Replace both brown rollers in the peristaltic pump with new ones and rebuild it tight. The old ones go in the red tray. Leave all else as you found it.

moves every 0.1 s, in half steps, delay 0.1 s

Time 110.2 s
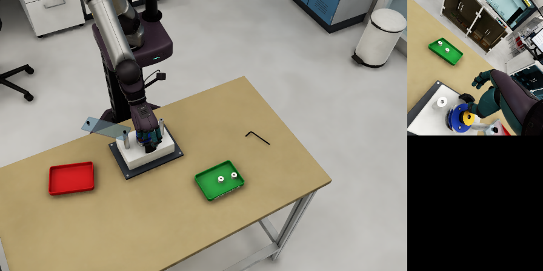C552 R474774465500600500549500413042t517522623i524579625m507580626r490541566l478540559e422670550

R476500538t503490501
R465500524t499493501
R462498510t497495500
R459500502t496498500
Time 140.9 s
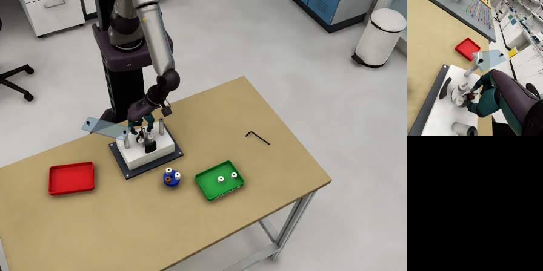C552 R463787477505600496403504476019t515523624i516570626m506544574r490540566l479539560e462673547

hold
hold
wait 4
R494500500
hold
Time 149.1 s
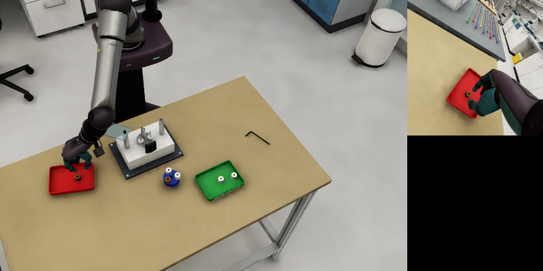C552 R418789440505600496404504472008t515531623i516564624m506543573r490540565l479539559e449685526

R664490502500480500500t500495501i499504501m500500501r500500501l500500501
R673496502500478500500m500500501e558500513
R678498502500476500500
R680498504500474500500
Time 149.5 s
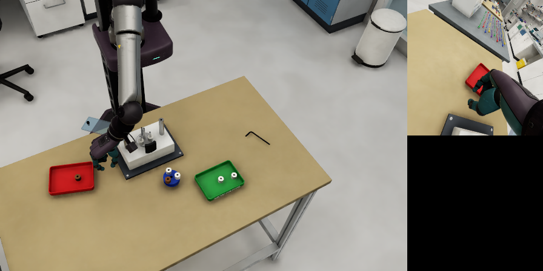C552 R444787440505600496408503461013t515527624i515567625m506543574r490540566l478539560e458684528

R680498504500474500500
R681498502500472500500
R680500504501472499500
R681500502501472499500e559534494
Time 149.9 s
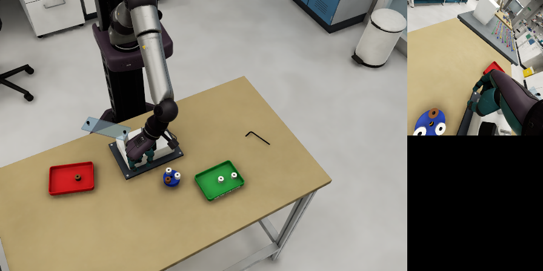C552 R474787440505600497414503448014t515526624i515567625m506543574r490540566l478539560e469687529

R680500504500474500500e559540491
R678498502499476499500
R678500502499478499500
R675500502499478499500
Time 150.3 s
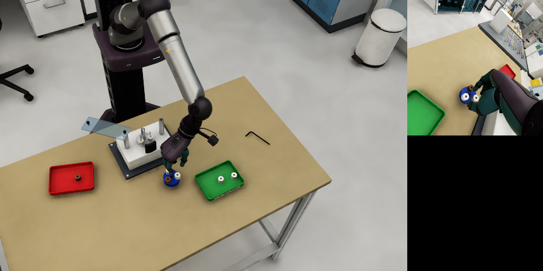C552 R503787441506600498423503436014t515526624i515567625m506543574r490540566l478539560e479694528

R661504502499482499500
R639510502501486499500
R599524503501490499500
R562534503
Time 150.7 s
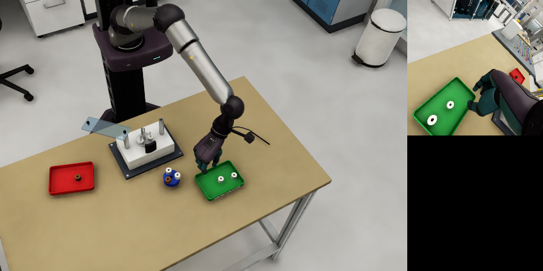C552 R529788441506600499429504429015t515526624i515567625m506543574r490540566l478539560e490706526

R530530501499496499500
R513516501
hold
hold
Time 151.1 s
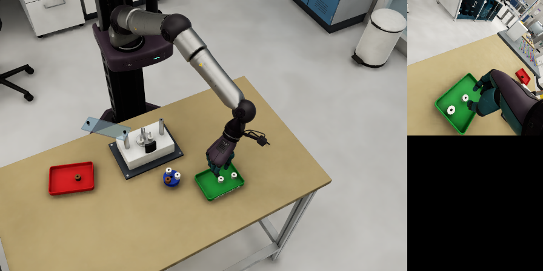C552 R535793441506600499431504428015t515526624i515567625m506543574r490540566l478539560e493710526

hold
hold
hold
R494498500
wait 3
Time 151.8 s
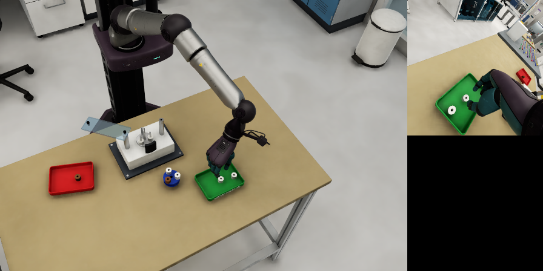C552 R534793441506600499431504428015t515526624i515567625m506543574r490540566l478539560e492710526

hold
R497520500
R497540500
R497556500
R497554500
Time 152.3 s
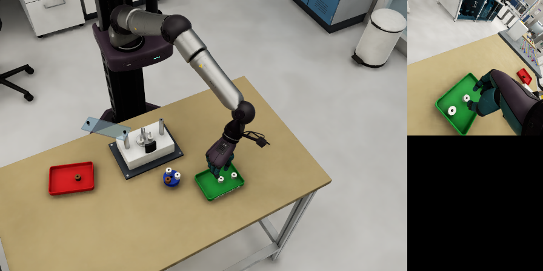C552 R534797441506600499431504428015t515526624i515567625m506543574r490540566l478539560e493712525

R496544501
R496534501
R497520503
R499510501
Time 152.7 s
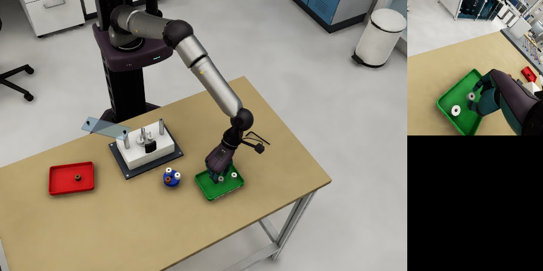C552 R534804441506600499431504428015t515526624i515567625m506543574r490540566l478539560e494715524

hold
hold
hold
Rt500505500i500495500
hold
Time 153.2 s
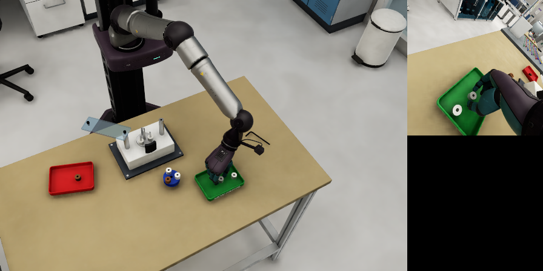C552 R534805441506600499431504428014t515526624i515567625m506543574r490540566l478539560e495716524

Rt500505500i500495500
Rt500504500i501495500
Rt499500500i500498500
Rt500507498i501492498m500500499r500500499l501500499
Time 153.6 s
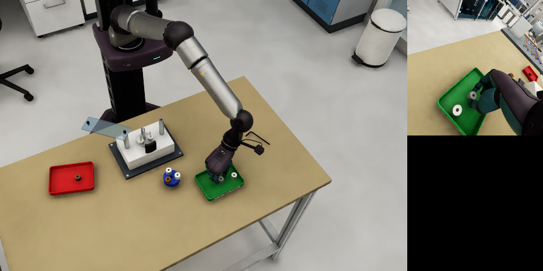C552 R534805441506600499431504428007t515531625i516562626m506543574r490540566l478539560e495716524

Rt501515495i502486495m500500497r500500497l501500497
Rt502520493i503481492
R496490501m500500497r500500497l501500497
R496474501t502520493i503481493m500500497r500500497
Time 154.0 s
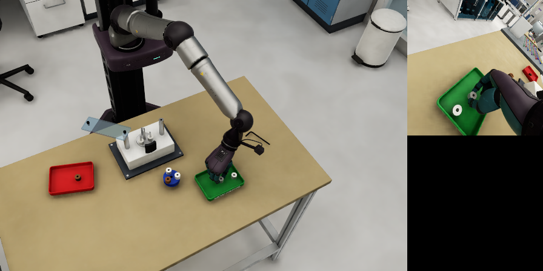C552 R534805441506600499431504428005t515532624i516560625m506544571r490540563l479539557e494716524

R497446500m500500497r500500497l500500498e487478501
R497414500m500500497r500500497l500500498e483466506
R499388501e479456510
R497370503500502500500m500500497r500501497l500501498
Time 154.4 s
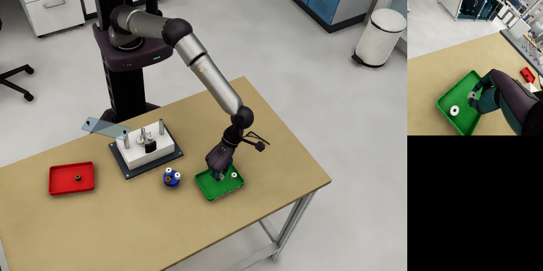C552 R534796440506600499431504428005t515533624i515561625m506544568r491540560l479539554e492710525

R492370506500504500500
R482382510500508500500m500500497l500501498
R465400518500512500500r499501499
R448418527500514500500
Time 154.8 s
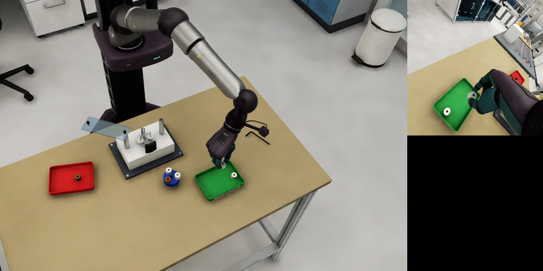C552 R532774442506600498428503430005t515533624i515561625m507544564r490541557l479541552e489702529

R429434537500518500500m500501499r499501499l500501499
R411448547500520500500
R390462557501524501500
R370476565503530500500r500502499
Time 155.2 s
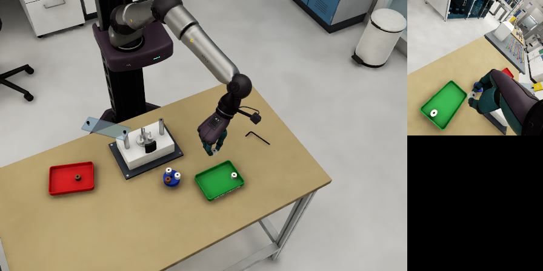C552 R522766447506600498423503437005t515533624i515561625m507545563r490542556l478542551e482689535

R355486573503534500500
R345494580500538500500e428428558
R340498584500538500500
R339500585501538501500
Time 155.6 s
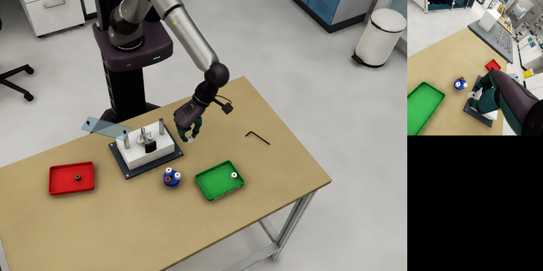C552 R499764458506600497412504452005t515533624i515561625m507545563r490543556l478542551e470677545

R342500583501534501500
R349500578501530501500
R369502570501524501500
R396504554501518501500
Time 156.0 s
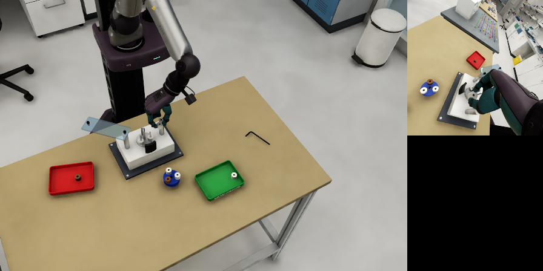C552 R474764471505600496405504469005t515533624i515561625m507545563r490543556l478542551e460669555

R428520538501512501500
R458542520
R482558510
R493560504
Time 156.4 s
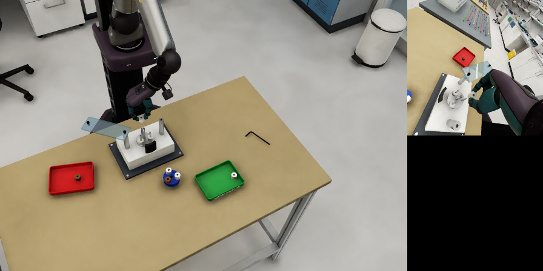C552 R463768477505600496403503476005t515533624i515561625m507545563r490543556l478542551e458668557

R497548503
R497528503
hold
hold
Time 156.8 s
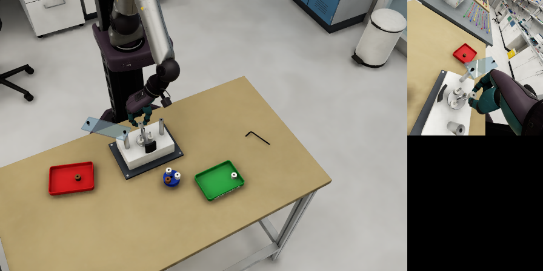C552 R463775477504600496403503476005t515533624i515561625m507545563r490543556l478542551e460669554

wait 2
R499500501
R500502503
R500506503
R500508503
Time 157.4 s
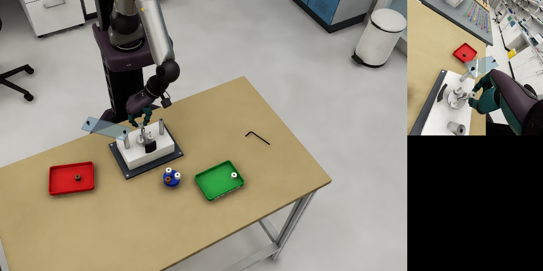C552 R463776477504600496403503476005t515533624i515561625m507545563r490543556l478542551e460669554

hold
R499504501
R499504501
R499504501
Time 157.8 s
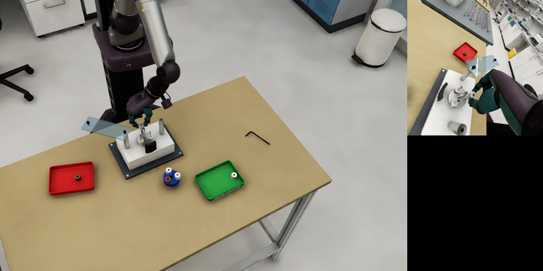C552 R463777477504600496403503476005t515533624i515561625m507545563r490543556l478542551e461670553

R497504500
R497504500
R497504500
R499508501
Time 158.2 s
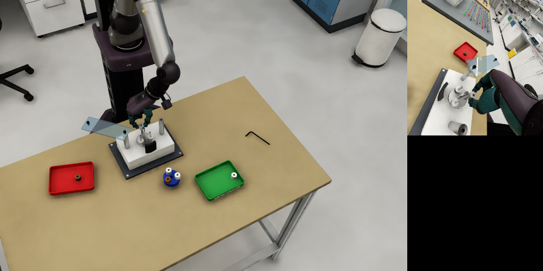C552 R463778477504600496403503476005t515533624i515561625m507545563r490543556l478542551e461670553

R499512501
R499514501
R499514501
R499514501
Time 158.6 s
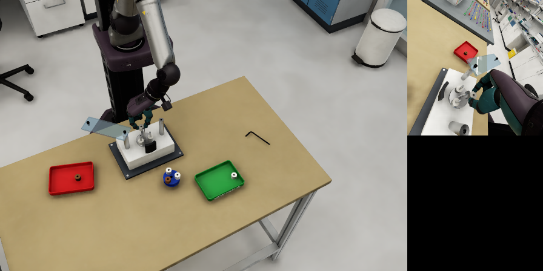C552 R463780477504600496403503476005t515533624i515561625m507545563r490543556l478542551e462671552

R499514501t503519494
R499514501
R497514503
R497514503
